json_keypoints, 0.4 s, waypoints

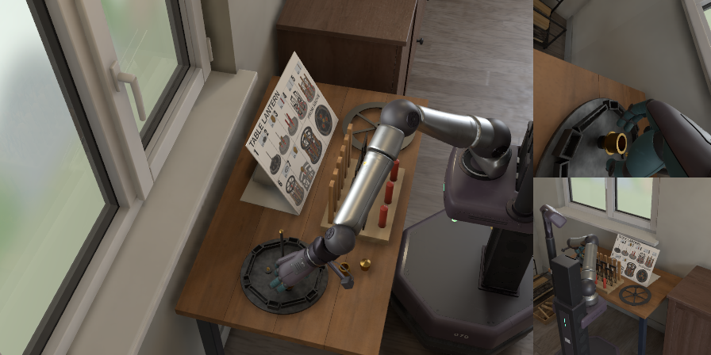R 526 507 50, 31 -29 -90, 67 74 -1, 50, tips 15 14 124, 24 79 125, 6 80 125, -10 40 66, -21 40 59. Base. Camera 236 1417 1631, 22 -61 -77, -96 -27 -5
{"arm": {"points": [488.0, 541.6, 158.8, 502.2, 480.7, 50.5, 549.3, 532.8, 50.2], "thumb": [14.6, 14.2, 124.2], "index": [24.0, 79.4, 125.3], "middle": [6.5, 79.5, 125.4], "ring": [-10.2, 40.4, 65.6], "little": [-21.4, 39.6, 59.0]}, "base": [0.0, 0.0, 0.000]}

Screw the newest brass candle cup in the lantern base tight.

{"arm": {"points": [477.9, 526.7, 160.1, 515.3, 477.4, 51.4, 536.8, 545.0, 51.2], "thumb": [14.7, 14.3, 124.3], "middle": [6.5, 80.0, 124.9], "ring": [-10.3, 40.4, 65.5], "little": [-21.4, 38.6, 60.0]}, "base": [0.1, 0.0, 0.000]}
